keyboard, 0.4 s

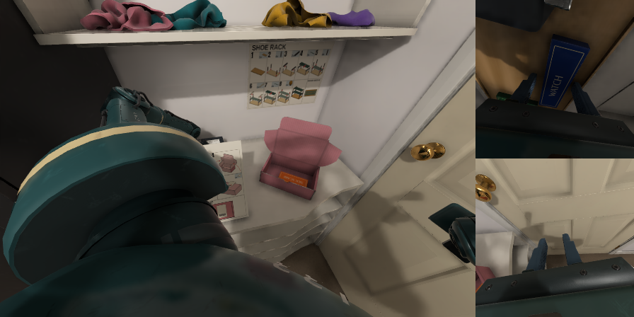R 476 334 133, 74 61 29, 36 0 -93, 30. L -269 567 578, -33 94 -8, 23 0 -97, 66. Base. Head 55 42. Camera 1350, 0 67 74, 100 0 0

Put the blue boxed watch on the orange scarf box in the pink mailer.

L> f1 x5
